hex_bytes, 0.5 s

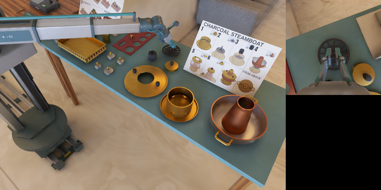R 162 867 1113, 45 84 29, 54 0 -84, 11. Base. Camera 936, -2 78 63, 100 3 0

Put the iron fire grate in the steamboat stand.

7E49655CF7DF7F9833FF3800800800
